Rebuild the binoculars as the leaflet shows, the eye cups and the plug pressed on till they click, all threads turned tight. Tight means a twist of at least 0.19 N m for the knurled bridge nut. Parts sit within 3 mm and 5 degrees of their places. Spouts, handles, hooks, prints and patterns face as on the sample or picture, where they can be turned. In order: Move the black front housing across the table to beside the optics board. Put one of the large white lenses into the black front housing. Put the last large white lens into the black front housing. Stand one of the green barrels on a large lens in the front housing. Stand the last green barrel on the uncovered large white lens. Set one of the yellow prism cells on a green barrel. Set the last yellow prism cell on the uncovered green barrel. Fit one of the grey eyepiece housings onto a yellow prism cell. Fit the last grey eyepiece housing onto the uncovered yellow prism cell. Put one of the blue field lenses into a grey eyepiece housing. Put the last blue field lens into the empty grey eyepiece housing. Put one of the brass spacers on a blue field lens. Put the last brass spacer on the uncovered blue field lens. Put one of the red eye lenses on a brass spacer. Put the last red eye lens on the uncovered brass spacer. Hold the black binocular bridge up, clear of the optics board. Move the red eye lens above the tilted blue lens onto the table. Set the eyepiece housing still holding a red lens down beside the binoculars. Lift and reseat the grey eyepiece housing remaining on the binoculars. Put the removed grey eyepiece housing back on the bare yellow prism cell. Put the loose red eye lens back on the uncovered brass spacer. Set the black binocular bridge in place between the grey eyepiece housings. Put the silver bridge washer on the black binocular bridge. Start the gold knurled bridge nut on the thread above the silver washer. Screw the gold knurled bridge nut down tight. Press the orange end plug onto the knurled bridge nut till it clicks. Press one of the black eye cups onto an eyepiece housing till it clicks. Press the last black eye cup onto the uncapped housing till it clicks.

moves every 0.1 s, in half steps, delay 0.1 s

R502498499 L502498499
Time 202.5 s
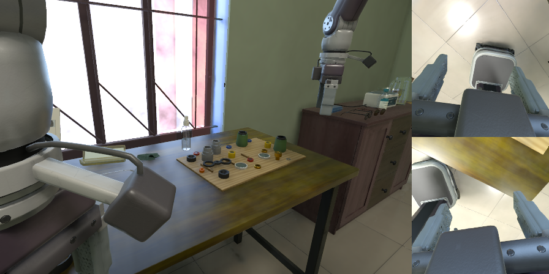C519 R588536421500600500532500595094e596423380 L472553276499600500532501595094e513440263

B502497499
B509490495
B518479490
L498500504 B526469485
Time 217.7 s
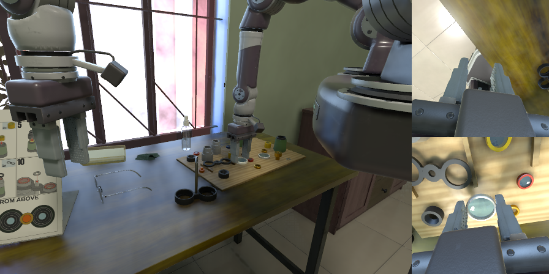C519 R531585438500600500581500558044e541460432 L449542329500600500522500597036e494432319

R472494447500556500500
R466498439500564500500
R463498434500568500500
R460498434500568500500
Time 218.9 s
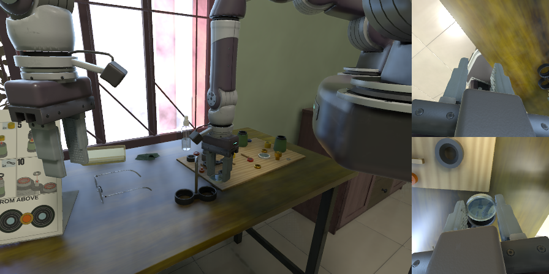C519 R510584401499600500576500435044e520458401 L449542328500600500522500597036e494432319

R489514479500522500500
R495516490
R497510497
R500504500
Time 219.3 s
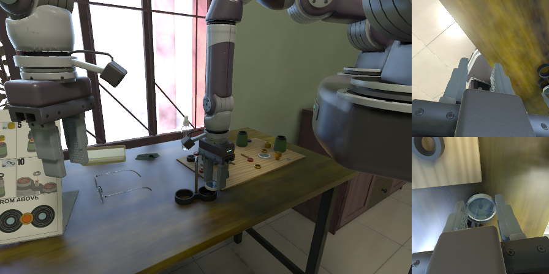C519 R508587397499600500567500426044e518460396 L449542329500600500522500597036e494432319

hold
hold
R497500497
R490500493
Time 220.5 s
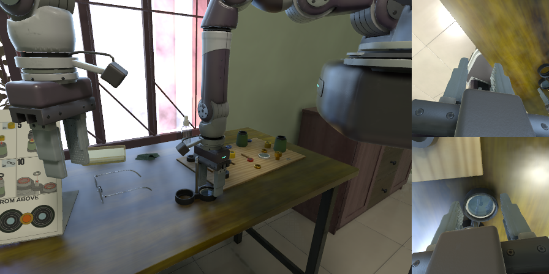C519 R504590395499600500567501426058e515464395 L449542329500600500522500597036e493432319

R504490501e514496499
R506474505e517480502
R518466519500492497500e521472516 Le496496502
R533468538500482497500e521472533
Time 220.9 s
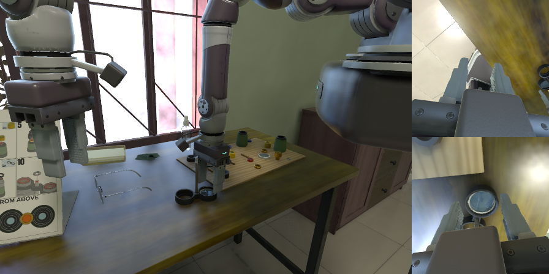C519 R505587396498600500567501426058e516462395 L449542328500600500522500597036e494433319

R552478561500474497500e526478554 Le496500502
R567488575501468499504e524486571
R576496583500464500500
R577498582499462501500
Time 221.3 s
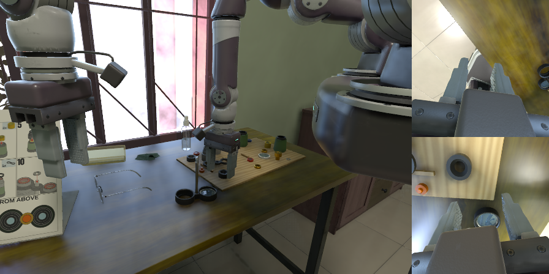C519 R514583409500600500581501441062e521457405 L449542329500600500522500597036e494432319

R574498585500462500500
R572496585501462499500
R572496585501462499500
R569496585501464499500
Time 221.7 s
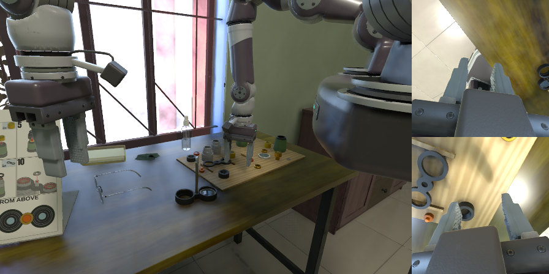C519 R529583427499600499594500465062e528456425 L449542329500600500522500597036e494432319

R569494585501464499500
R570496586501462499500
R569496585501462499500
R569496585501462499500
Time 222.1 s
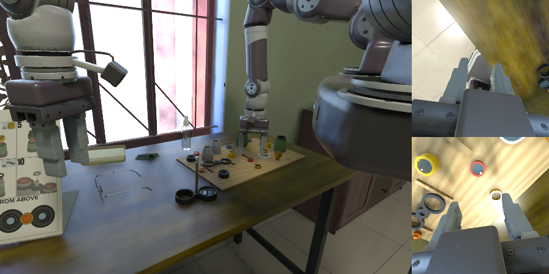C519 R543582445500600500600500491062e542455443 L449542329500600500522500597036e494432319

R566496579500464500500
R561500572500468500500
R548514555501476501500
R530526538503484500500
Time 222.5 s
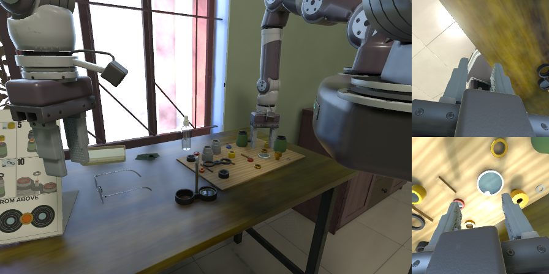C519 R556582461500600499599500515062e558455455 L449542329500600500522500597036e494432319

R515526522501492499500
R505518510
R501510501
hold
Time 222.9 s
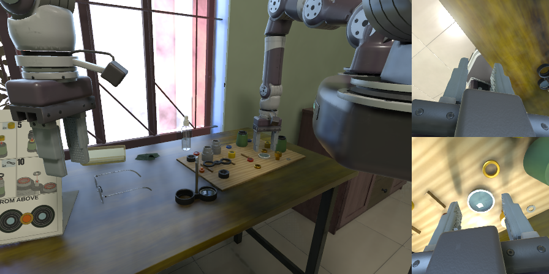C519 R559587465500600500598500520062e562460459 L449542329500600500522500597036e494432319

hold
hold
R500508500
R500520500
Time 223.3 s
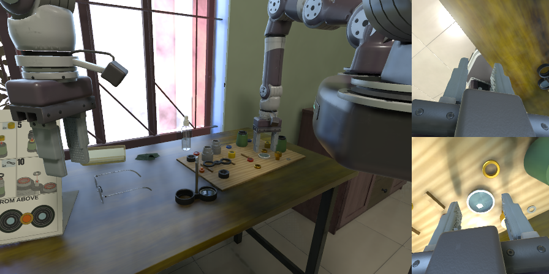C519 R559587465500600500598500520062e562461459 L449542329500600500522500597036e494432319

R500522500
R501518499
hold
R501502499
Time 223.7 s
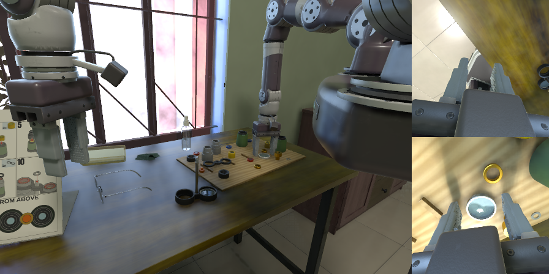C519 R559592465500600500598500520062e562465460 L449542329500600500522500597036e494432319

hold
R501498499500498500460
R501498499500498500460
R500498500500500500460
R500498497501500501490
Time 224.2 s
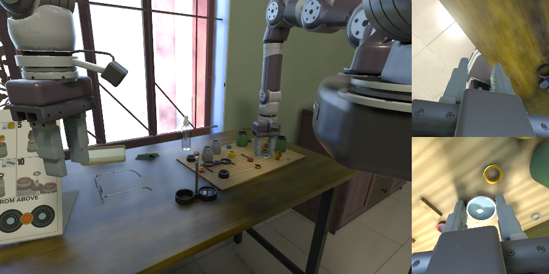C519 R559592465500600500598500521044e562465460 L449542329500600500522500597036e494432319

R500492497501500501490
R500480497500500500490
R490466488500496500500
R473454470500486500500
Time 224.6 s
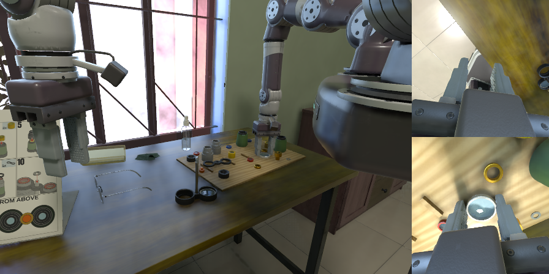C519 R559590465500600500598500521044e562464459 L449542329500600500522500597036e494432319

R454452450500476500500
R436456433499470499500
R426462424497466500500
R425464423499464501500
